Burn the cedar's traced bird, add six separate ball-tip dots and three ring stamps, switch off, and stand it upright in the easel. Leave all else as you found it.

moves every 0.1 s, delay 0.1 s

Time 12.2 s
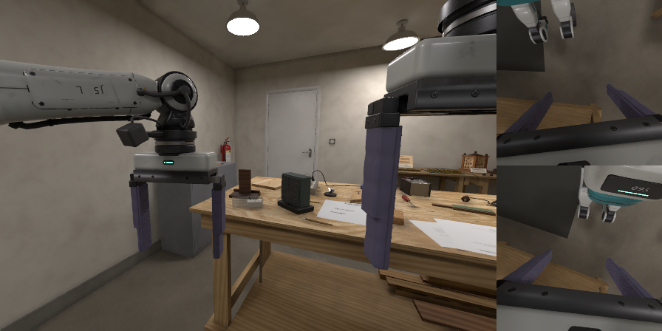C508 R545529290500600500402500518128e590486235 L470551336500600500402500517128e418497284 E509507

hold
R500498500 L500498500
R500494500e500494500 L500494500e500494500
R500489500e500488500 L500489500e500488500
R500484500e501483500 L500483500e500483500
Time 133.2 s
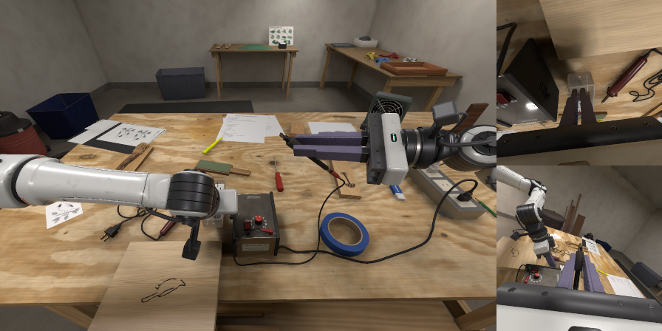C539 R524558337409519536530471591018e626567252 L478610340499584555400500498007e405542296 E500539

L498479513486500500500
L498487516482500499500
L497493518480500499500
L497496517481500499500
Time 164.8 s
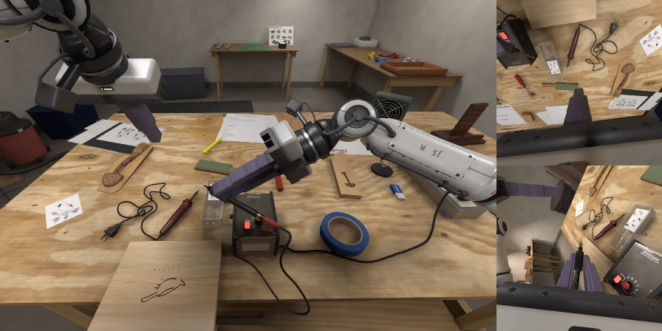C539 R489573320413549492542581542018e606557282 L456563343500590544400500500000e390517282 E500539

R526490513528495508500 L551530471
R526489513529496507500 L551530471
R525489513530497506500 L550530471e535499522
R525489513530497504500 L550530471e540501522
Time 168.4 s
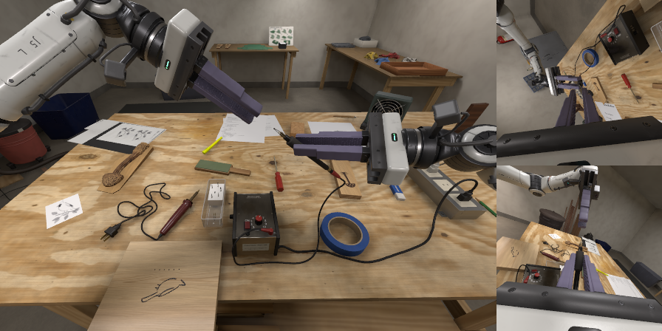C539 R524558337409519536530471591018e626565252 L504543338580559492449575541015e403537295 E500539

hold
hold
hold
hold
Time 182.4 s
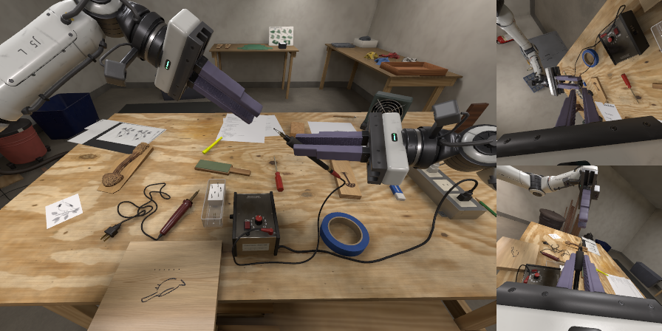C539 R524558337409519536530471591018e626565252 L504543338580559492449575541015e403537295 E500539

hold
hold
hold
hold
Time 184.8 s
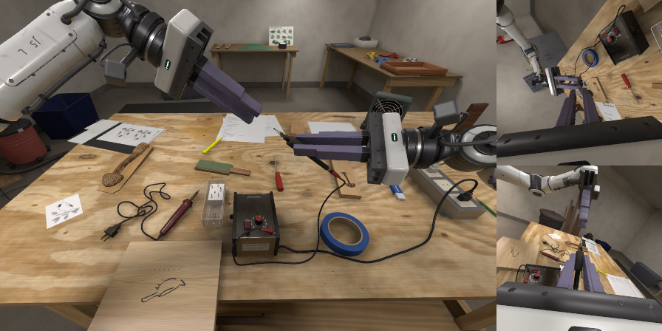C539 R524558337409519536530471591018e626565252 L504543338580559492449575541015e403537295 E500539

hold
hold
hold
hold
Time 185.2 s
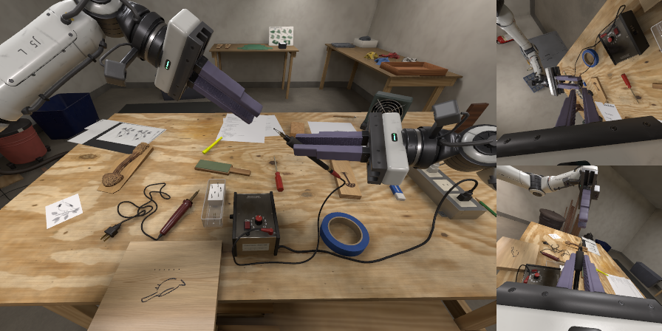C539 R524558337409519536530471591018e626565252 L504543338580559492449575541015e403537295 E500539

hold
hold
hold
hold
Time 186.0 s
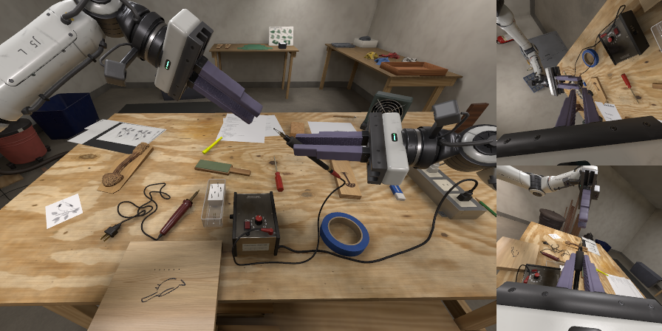C539 R525558337409519536530471591018e627566252 L505543338580559492449575541015e404538295 E500539

L518515500e506503503
L518514500
L515511499
L511509499
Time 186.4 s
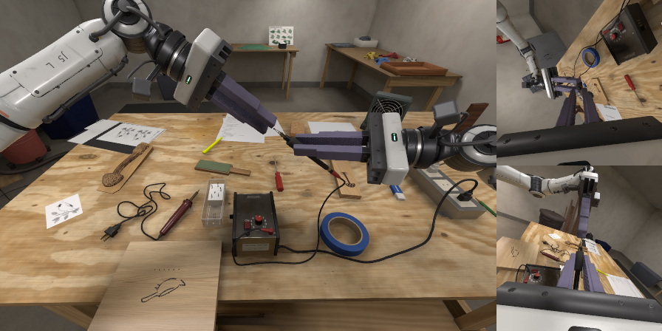C539 R524558337409519536530471591018e626566252 L513550337580559492449575541015e407539297 E500539

L507505500
L504503500
hold
hold
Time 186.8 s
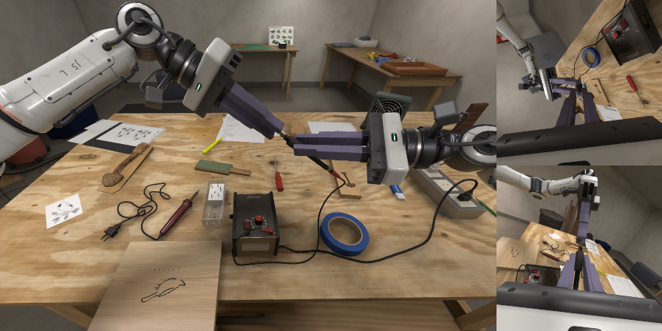C539 R524558337409519536530471591018e626565252 L515551337580559492449575541015e408540297 E500539

L500500500
hold
L500500500500500500485
hold
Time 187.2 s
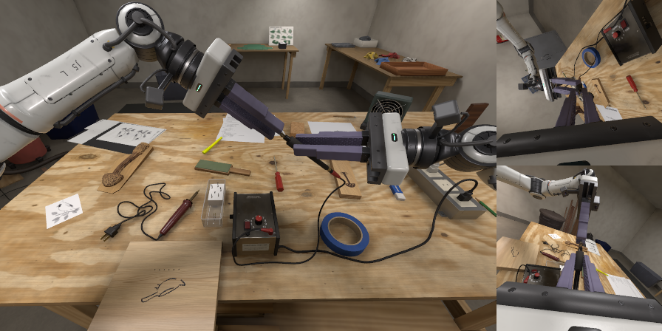C539 R524558337409519536530471591018e626565252 L515551337580559492449575541015e408540297 E500539

hold
hold
hold
hold
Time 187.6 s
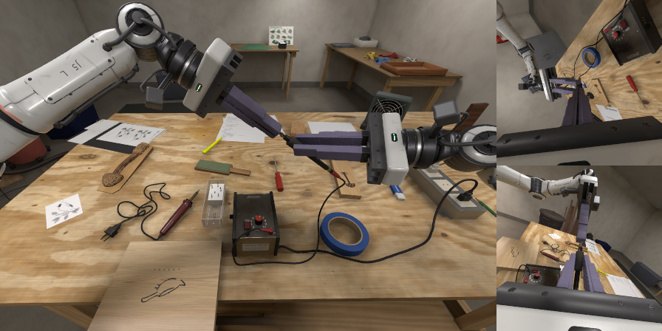C539 R524558337409519536530471591018e626565252 L515551337580559492449575541001e408540297 E500539

hold
hold
L498499500
L496497500
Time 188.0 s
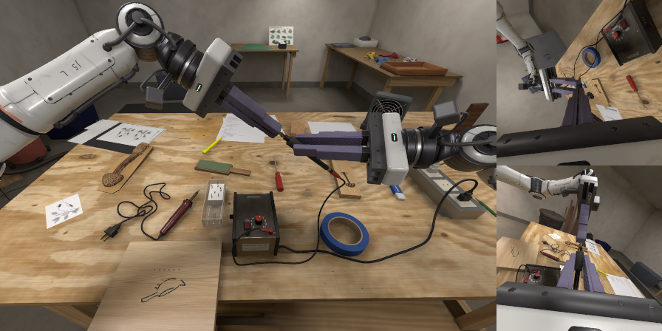C539 R524558337409519536530471591018e626566252 L515551337580559492449575541001e408540297 E500539

L493495501
L491494501
L489492501
L488491501
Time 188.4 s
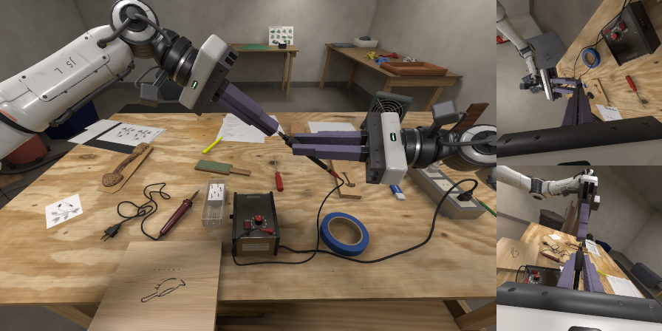C539 R524558337409519536530471591018e626566252 L512549337580559492449575541001e406539296 E500539

L490492501
L489496501501499502500
L482510502503495507500
L474526502505489513500
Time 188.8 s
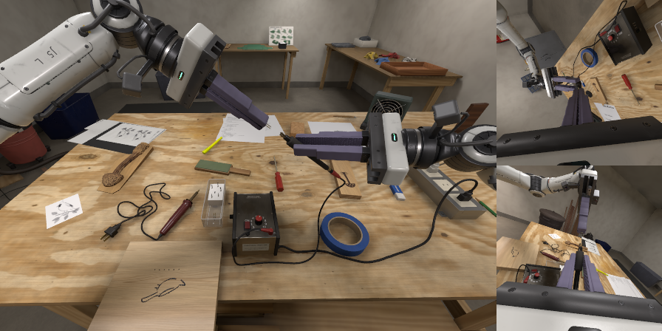C539 R525558337409519536530471591018e626565252 L506549338578563496444572541001e403538295 E500539

L472540502508484519500
L472550502509482522500
L473555502510481523500
L472555502510481522500e495489495
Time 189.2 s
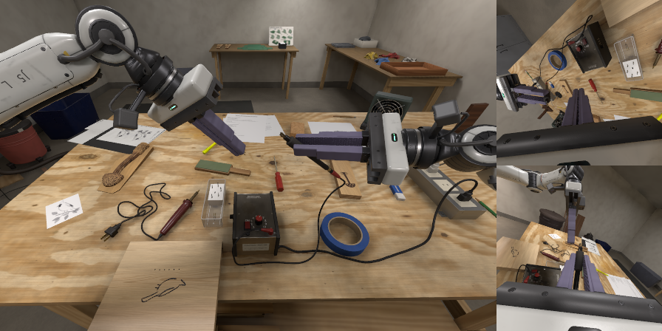C539 R525558337409519536530471591018e626566252 L492573339548583528413540528001e394534289 E500539

L471554501511480522500e503492501
L471553501511480522500e512498508
L474551501511482520500
L477550501510484517500
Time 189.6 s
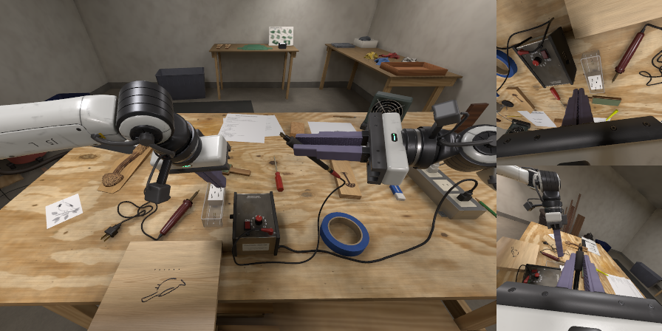C539 R524558337409519536530471591018e626565252 L481593340514586549401512509001e398533292 E500539

L484548500508488511500
L491544500505494506500
L496535500502498503500
L499525500500499501500
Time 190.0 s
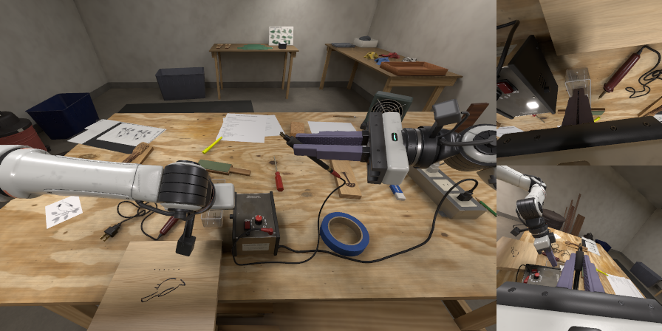C539 R524558337409519536530471591018e627565252 L477612340498582557400500498001e404541295 E500539

L500512500
L500504500
L500500500
hold
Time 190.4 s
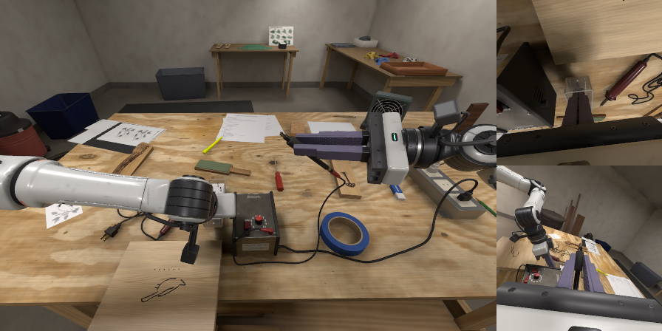C539 R525558337409519536530471591018e627565252 L477615340498583556400500497001e405543296 E500539

L500500500500500500510
L500500500500500500508
hold
hold
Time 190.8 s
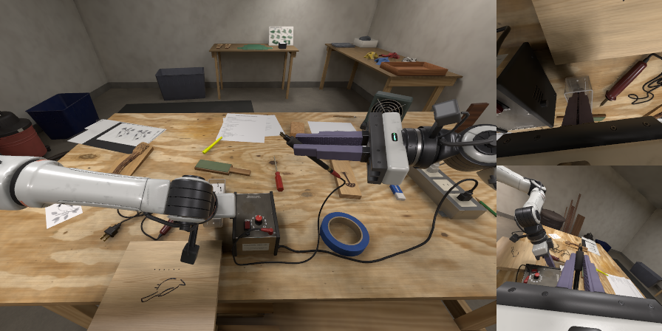C539 R524558337409519536530471591018e626565252 L477615340498583556400500497001e405543296 E500539

hold
hold
hold
hold
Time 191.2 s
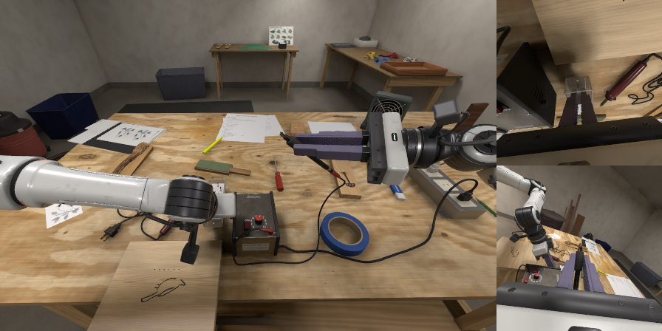C539 R524558337409519536530471591018e626565252 L477615340498583556400500497008e405543296 E500539

L500498500
L500487501499500500500
L500476503498500500500
L500474509493500500500
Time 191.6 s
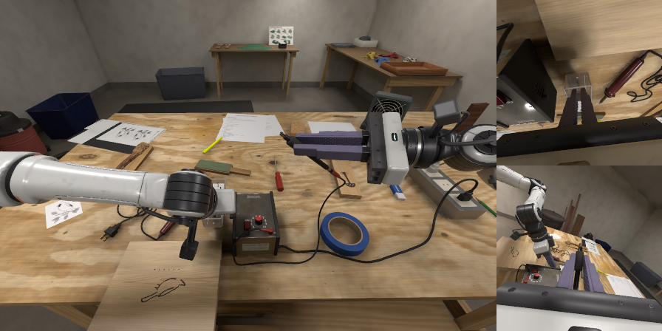C539 R524558337409519536530471591018e627565252 L477610340498583555400500497008e404540296 E500539

L500479515488500499500
L501487520485500499500
L501494522483500499500
L501496521483500499500
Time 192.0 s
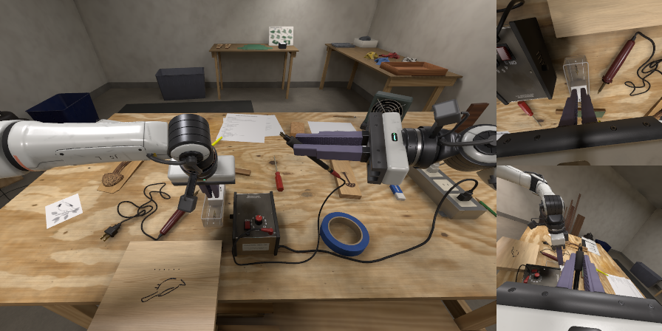C539 R524558337409519536530471591018e627565252 L477603348499593536400500497008e408536297 E500539

L501497520484500499500
L501497518485500499500
L500498517487500500500
L500498515489500500500
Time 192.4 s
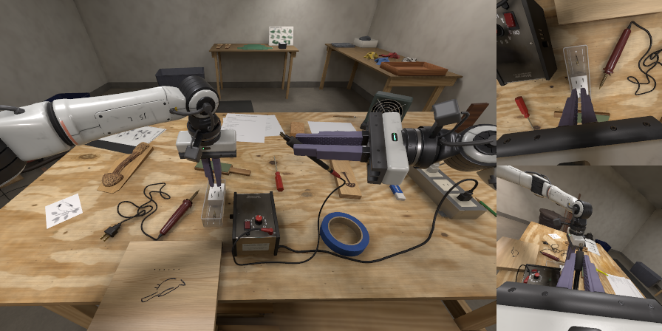C539 R524558337409519537530471591018e627565252 L478602356500599513400500497008e419536301 E500539

L500498513490500500500
L499498511493499500500
L499499508495499500500
hold
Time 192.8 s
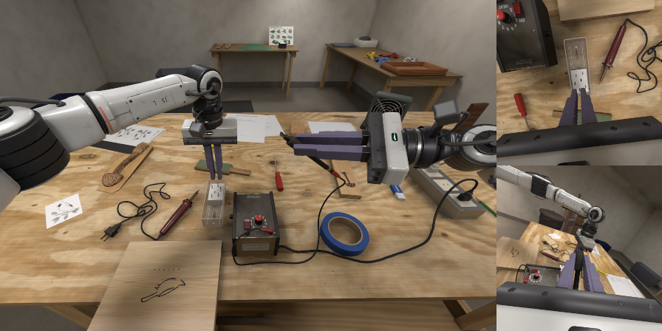C539 R524558337409519536530471591018e627565252 L478601361500600499400500497008e430536303 E500539

L500500501500500500500
hold
hold
L499508501500502500500
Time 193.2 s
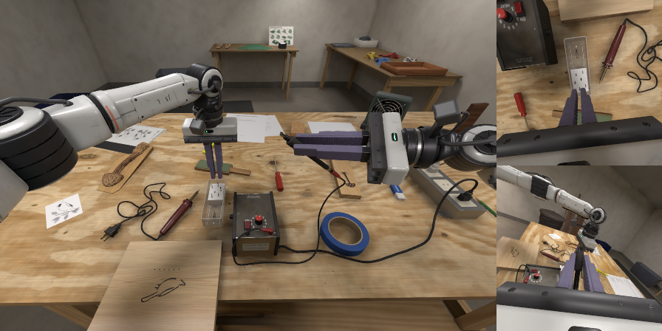C539 R524558337409519536530471591018e627565252 L478601361500600500400500497008e431536303 E500539

L499516501500503500500
L500516501500502500500
L500512500
L500509500
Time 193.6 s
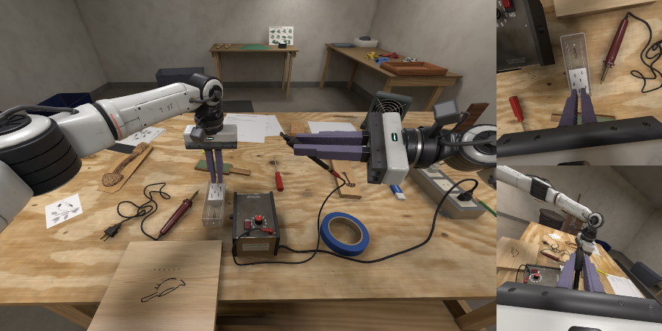C539 R524558337409519536530471591018e626565252 L478607361500600499400500500008e431540303 E500539

L500507500
L500507500
L500507500
L500506500
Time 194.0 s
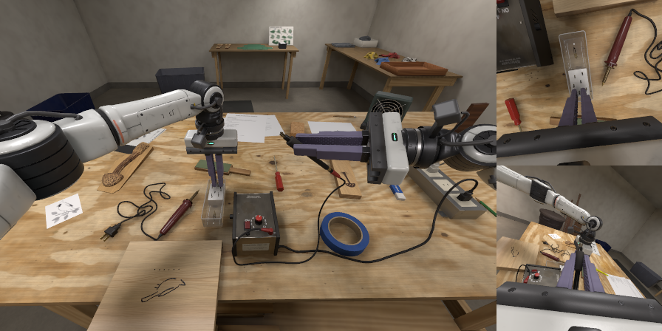C539 R524558337409519536530471591018e626565252 L478611361500600499400500500008e431541303 E500539

L500504500
hold
hold
hold
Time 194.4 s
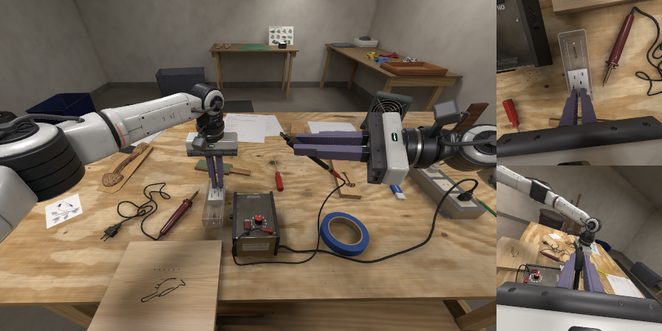C539 R524558337409519536530471591018e626565252 L478612361500600500400500500008e431542303 E500539

L500500500500500500492
hold
hold
hold
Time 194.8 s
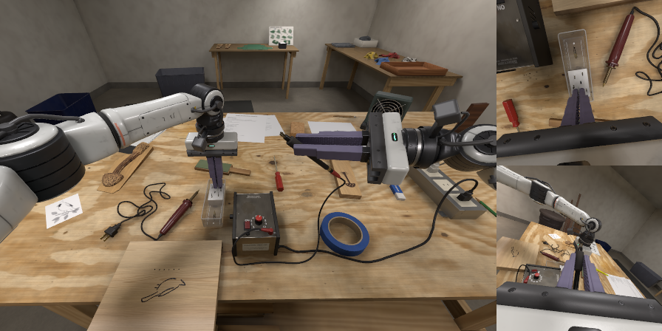C539 R524558337409519536530471591018e626565252 L478612361500600500400500500003e431542303 E500539

hold
hold
L501488499501501499500
L504475497501502496500
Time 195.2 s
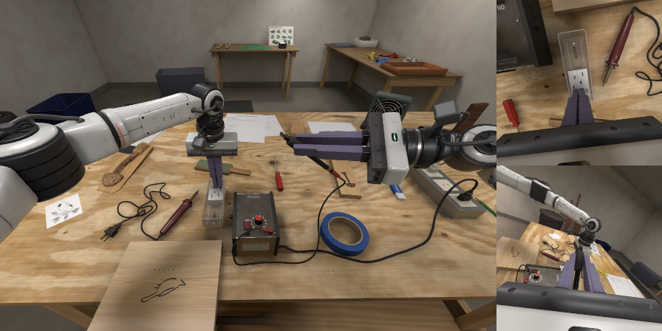C539 R524558337409519536530471591018e626565252 L478610361501600500400501501003e430541303 E500539

L511463492501504490500
L518455486502507483500
L524448482503509477500
L527443479504510474500
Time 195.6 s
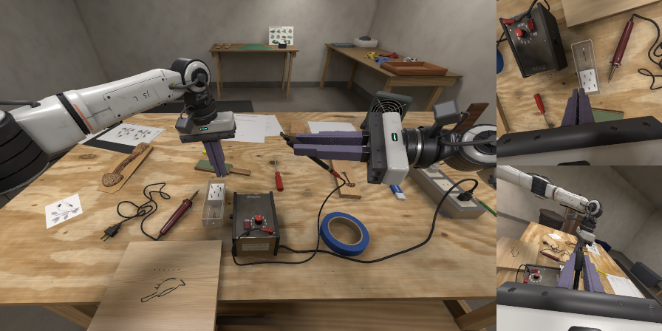C539 R525558337409519536530471591018e626565252 L485591356524597502403523510003e417536300 E500539

L529441477505511472500
L529441476507511471500
L529440477508510471500e473507488
L529441478508509473500e479509489
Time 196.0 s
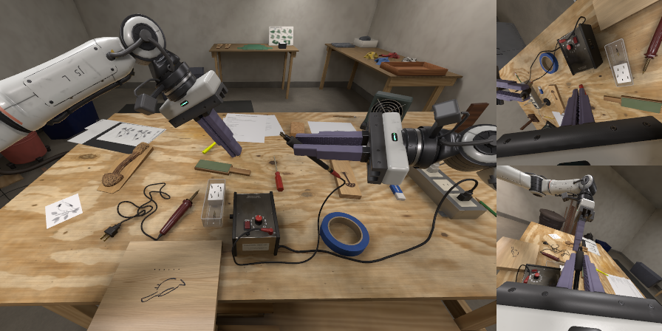C539 R525558337409519536530471591018e627565252 L497564345562578505424559529003e403538295 E500539

L528450480508507476500e486511493
L527463483507505480500e490512495
L524482489505504487500
L520498494502502493500
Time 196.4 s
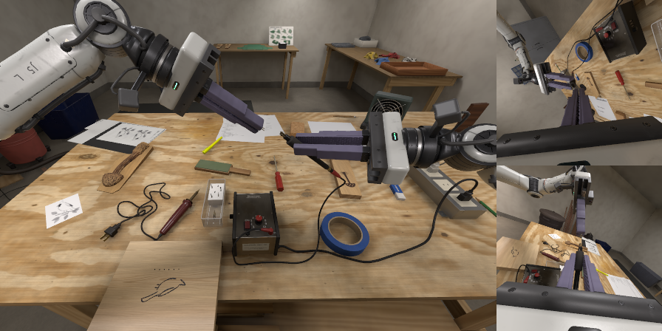C539 R524557337409519536530471591018e627565252 L510548338583556505447574541003e399542293 E500539

L512502498
hold
L500501500
hold
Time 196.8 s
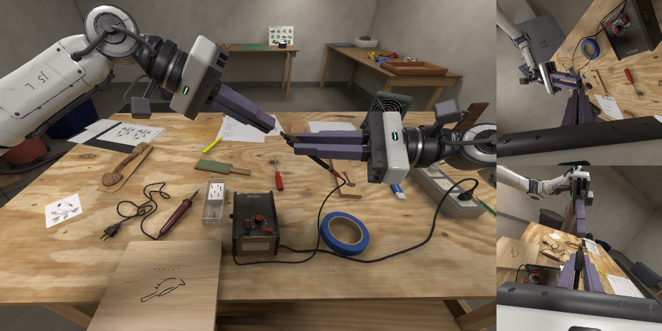C539 R525557337409519536530471591018e627565252 L512548337584554505448575541003e400543293 E500539

hold
hold
L503501500
L506502500
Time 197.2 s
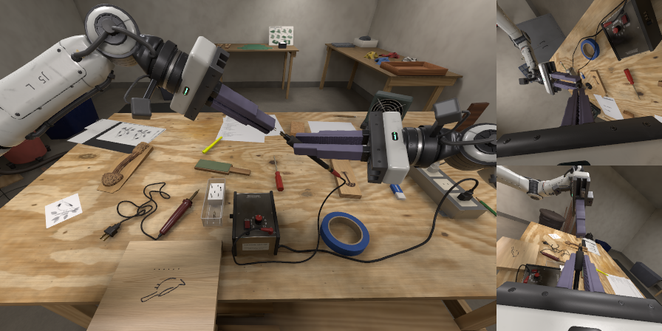C539 R525557337409519536530471591018e627565252 L512549337584555505448575541003e401543294 E500539

L506503500
L504503500
L501503500
L499503500
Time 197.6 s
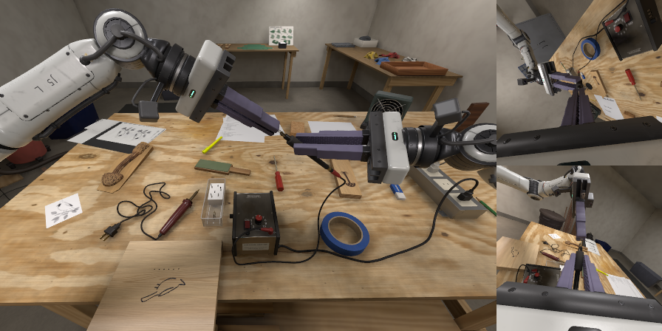C539 R525558337409520536530471591018e627565252 L514550337584554505448575541003e401543294 E500539

L500501499
L501499499
L501500499
L500502500
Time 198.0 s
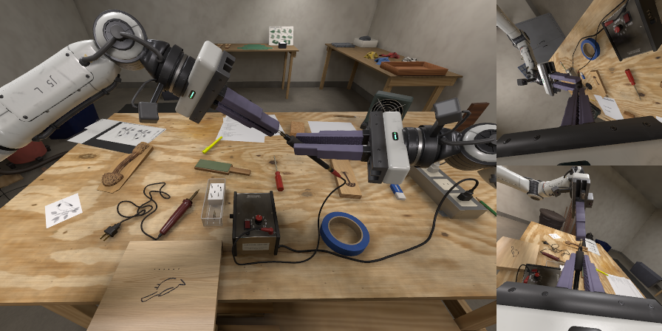C539 R525558337409519536530471591018e627565252 L514550337584555505448575541003e401543294 E500539

L500501499
L501499499
L500500499
L499502500500501500500
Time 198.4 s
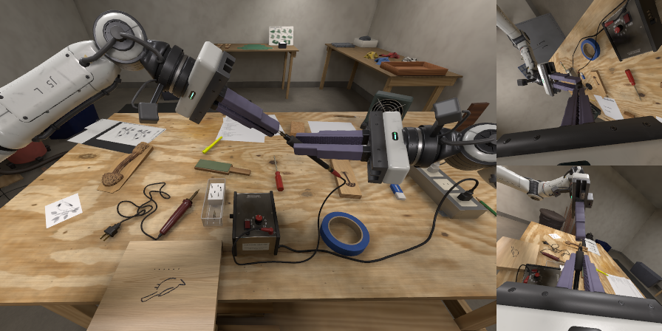C539 R524557336409519536530471591018e626565252 L514550337584555505448575541003e401543294 E500539

L500501501502506501500
L501500501502510503500
L502500501493505504500
L502501501484498505500
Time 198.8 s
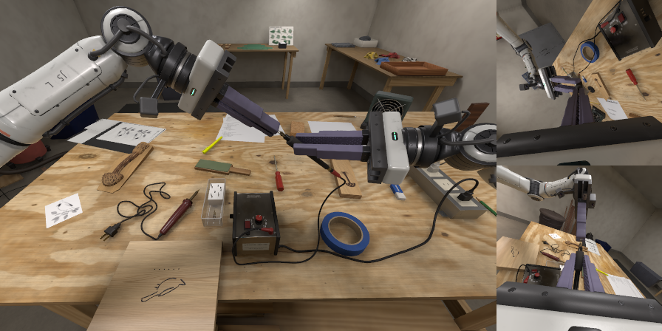C539 R524558337409519536530471591018e627565252 L514550337582557496450575544003e406543296 E500539

L502501500491499503500
L502501500502503501500
L502501500505503500500
hold
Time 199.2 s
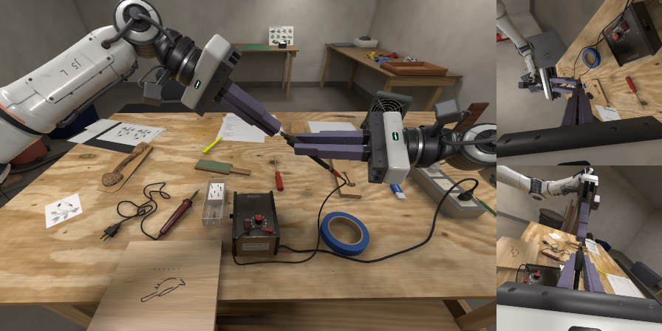C539 R525558337409520537530471591018e627565252 L514550337580560493448575541003e409541298 E500539

L501501500
hold
L501501500
L504503500
